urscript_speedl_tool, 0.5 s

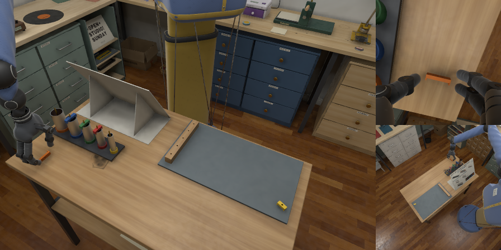R -555 806 668, 0 100 0, -27 0 -96, 70, tips 0 -47 176, 15 45 178, -15 45 178. Base. Camera 853, 2 70 72, 100 -3 0

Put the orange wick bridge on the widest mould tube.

speedl(in_tool([0.000, 0.001, 0.043, 0.00, 0.00, 0.00]), a=5)
rq_move(137)
set_thumb([0.000, 0.000, 0.000])
set_index([0.000, 0.000, 0.000])
set_middle([0.000, 0.000, 0.000])
set_base([0.000, 0.000, 0.000])
